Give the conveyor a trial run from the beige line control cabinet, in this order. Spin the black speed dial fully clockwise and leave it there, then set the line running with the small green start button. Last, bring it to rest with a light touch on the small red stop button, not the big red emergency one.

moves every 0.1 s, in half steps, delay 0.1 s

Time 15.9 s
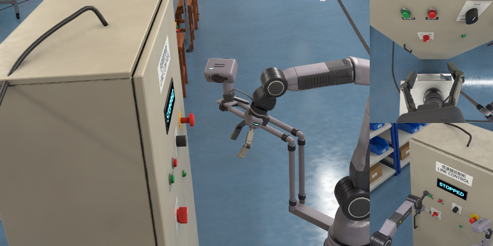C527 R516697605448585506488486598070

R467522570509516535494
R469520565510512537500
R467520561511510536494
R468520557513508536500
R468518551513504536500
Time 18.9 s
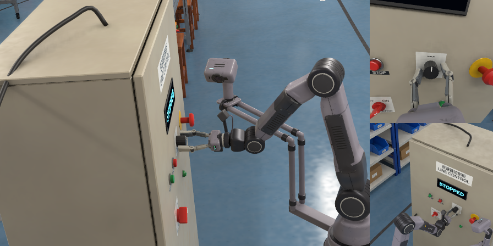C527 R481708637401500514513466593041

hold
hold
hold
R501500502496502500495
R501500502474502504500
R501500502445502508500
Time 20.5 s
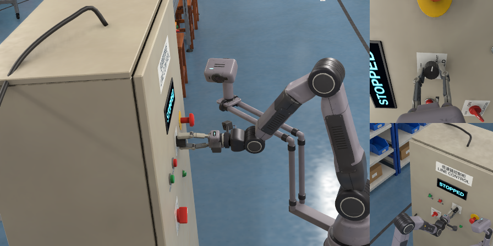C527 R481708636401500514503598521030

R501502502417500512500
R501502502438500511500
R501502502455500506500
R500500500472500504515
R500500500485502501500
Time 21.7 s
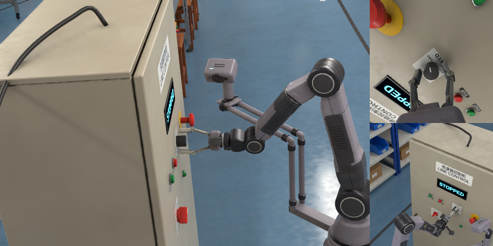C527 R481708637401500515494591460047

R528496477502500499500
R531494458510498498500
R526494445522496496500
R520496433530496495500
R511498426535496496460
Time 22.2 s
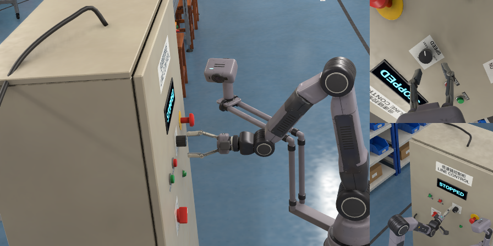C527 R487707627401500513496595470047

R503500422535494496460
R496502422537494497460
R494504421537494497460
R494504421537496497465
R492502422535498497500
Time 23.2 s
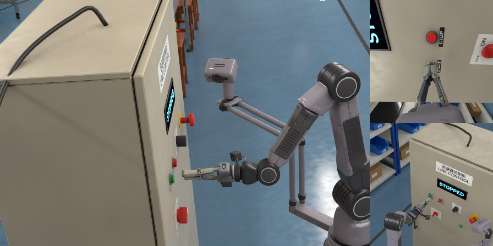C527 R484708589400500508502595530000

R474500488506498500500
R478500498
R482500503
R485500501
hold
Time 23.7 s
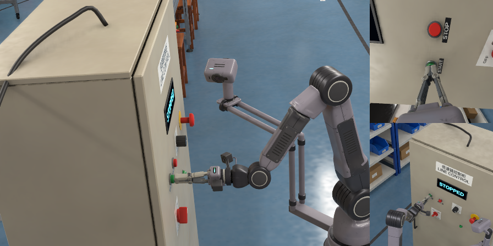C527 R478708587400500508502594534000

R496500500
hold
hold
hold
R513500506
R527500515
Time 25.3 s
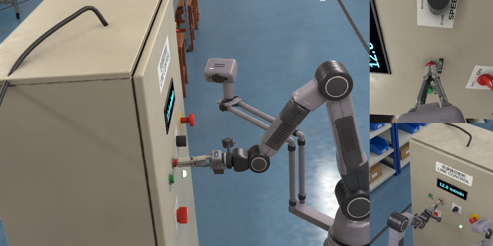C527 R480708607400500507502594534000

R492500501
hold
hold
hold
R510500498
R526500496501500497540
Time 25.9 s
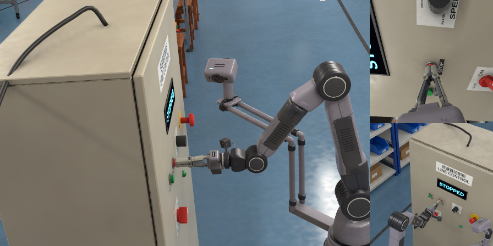C527 R479708607400500507502594534000

R545500496500500487540
R561500496499500479540
R569500496497500475540
R566502494497500475540
R554500495499500479540
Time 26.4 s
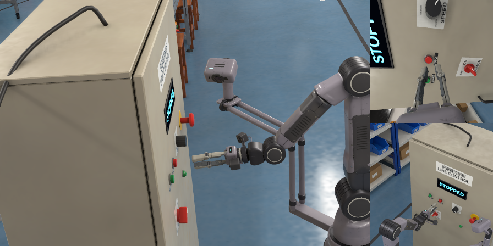C527 R493708606401514507516593533021

R539500496499500485540
R525500497499500492540
R513500500500500496540
R504500500499500498540
hold
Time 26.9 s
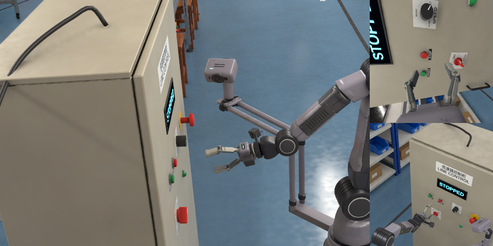C527 R501708605403524507525591532066

hold
hold
hold
hold
hold
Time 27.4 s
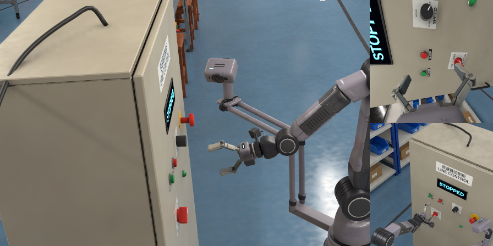C527 R501708605403524507525591532092

hold
hold
hold
hold
hold
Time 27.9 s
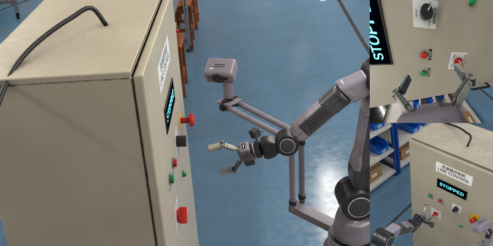C527 R501708605403524507525591532092

hold
hold
hold
hold
hold
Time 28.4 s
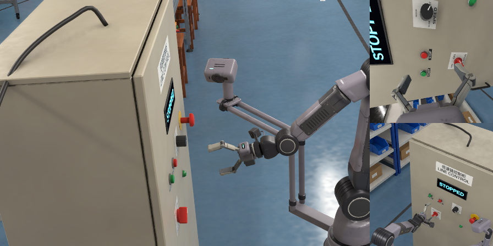C527 R501708605403524507525591532092

done
